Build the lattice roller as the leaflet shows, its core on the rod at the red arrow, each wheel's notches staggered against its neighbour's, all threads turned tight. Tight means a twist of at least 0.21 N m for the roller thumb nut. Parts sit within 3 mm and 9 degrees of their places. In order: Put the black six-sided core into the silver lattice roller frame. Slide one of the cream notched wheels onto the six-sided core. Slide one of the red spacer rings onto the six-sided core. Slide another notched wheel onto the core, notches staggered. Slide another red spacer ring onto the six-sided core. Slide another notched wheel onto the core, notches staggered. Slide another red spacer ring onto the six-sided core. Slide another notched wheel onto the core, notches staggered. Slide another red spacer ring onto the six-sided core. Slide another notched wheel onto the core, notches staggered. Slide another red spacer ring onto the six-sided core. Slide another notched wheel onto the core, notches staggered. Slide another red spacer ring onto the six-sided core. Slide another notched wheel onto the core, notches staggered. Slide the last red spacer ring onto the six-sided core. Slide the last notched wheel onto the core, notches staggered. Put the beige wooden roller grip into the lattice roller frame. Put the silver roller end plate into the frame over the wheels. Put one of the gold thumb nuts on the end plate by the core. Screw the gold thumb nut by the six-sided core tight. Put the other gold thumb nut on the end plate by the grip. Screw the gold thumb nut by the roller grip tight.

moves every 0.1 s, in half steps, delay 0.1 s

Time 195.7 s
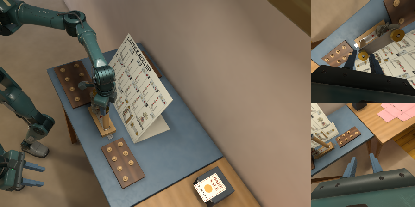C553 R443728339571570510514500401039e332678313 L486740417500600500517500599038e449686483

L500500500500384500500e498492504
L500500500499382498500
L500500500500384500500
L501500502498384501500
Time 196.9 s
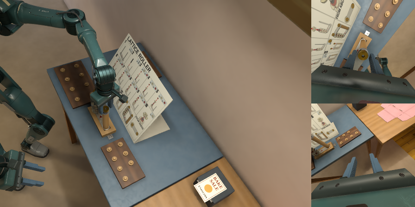C553 R443728339571570510514500401039e332678313 L486740417500600499441499419038e449684483

L500500500502384499500
L499500498500384500500
L500500500500384500500
L500500500500384500500
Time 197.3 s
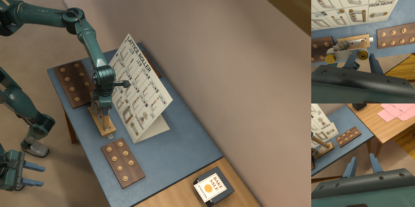C553 R443728339571570510514500401039e332679313 L486740417500600499515499401038e449683483

L500500500500386500500
L500500500500386500500
L500500500500384500500
L500500500500384500500
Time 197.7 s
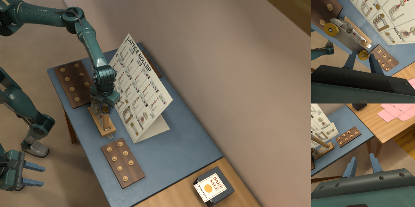C553 R443728339571570510514500401039e332679313 L486740417500600499591500459038e448682483

L498500501500392500500
L498500501500432500500
hold
L500500500500498500500
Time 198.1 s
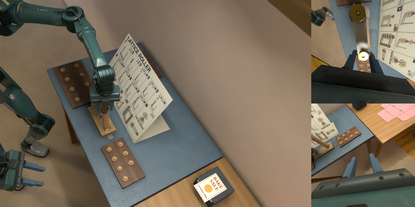C553 R443728339571570510514500401039e332679313 L486740417500600499598500521038e448681483

L500500500500500500500
hold
L500500500500500500462
hold
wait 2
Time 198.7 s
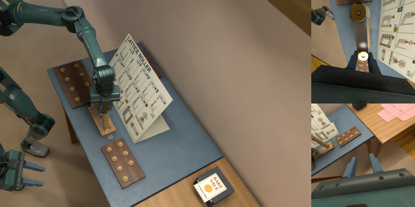C553 R443728339571570510514500401039e332679313 L486740417500600499598500521028e448681483

L500500500500508500500
L500500500500550500500
L500500500500594500500
L500500500500612500500
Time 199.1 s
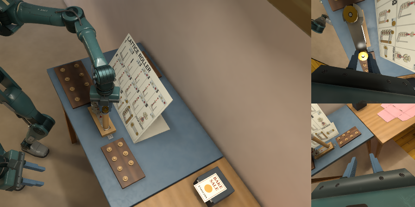C553 R443728339571570510514500401039e332679313 L486740417500600499600500495026e448681483

L500500500500616500500
L500500500500616500500
L500500500500616500500
L500500500500616500500e500498500
